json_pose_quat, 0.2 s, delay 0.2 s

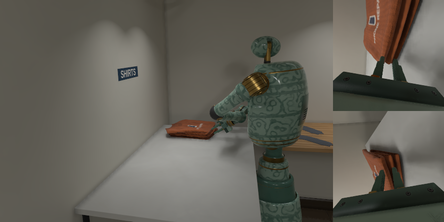R 475 -259 66, 83 19 -53, -51 -12 -85, 22. L 430 -66 66, 83 18 -53, -52 -11 -85, 23. Base. Camera -364 1620 623, 57 -79 -21, -82 -57 -5
{"right": {"position": [0.475, -0.259, 0.066], "rotation": [0.380, -0.685, 0.543, -0.302], "gripper": 0.022}, "left": {"position": [0.430, -0.066, 0.066], "rotation": [0.377, -0.682, 0.548, -0.304], "gripper": 0.023}, "base": [0.000, 0.000, 0.000]}

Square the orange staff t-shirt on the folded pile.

{"right": {"position": [0.455, -0.268, 0.094], "rotation": [0.363, -0.695, 0.549, -0.292], "gripper": 0.040}, "left": {"position": [0.408, -0.068, 0.093], "rotation": [0.364, -0.691, 0.551, -0.294], "gripper": 0.041}}
